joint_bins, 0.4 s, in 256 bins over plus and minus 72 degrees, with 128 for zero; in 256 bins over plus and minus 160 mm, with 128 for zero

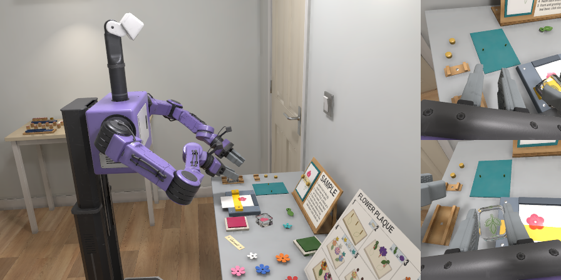R joints 59 28 89 119 -23 93 54, 489 27 96, 78 23 -58, 28 -96 0, 39. L joints 52 63 104 127 4 54 46, 530 136 109, 74 -34 -58, -41 -91 0, 26. Torso joints 757. Base. Camera 416 -1431 750, -1 95 -32, 100 -1 -5

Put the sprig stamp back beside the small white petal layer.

127 129 130 125 131 123 129 0 129 125 127 124 130 128 126 69 128 130 128 120
